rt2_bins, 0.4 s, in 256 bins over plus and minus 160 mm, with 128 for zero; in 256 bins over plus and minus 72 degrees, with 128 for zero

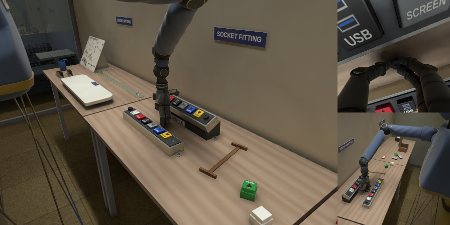R 714 -30 805, 0 0 -100, -43 -90 0, 15, tips 0 -17 176, 15 20 178, -15 19 177. Base. Camera 92 -992 1396, 51 75 -43, 82 -58 -4

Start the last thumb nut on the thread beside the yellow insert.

0 128 128 139 129 127 129 254 128 129 127 128 127 127 128 127 128 128 128 128
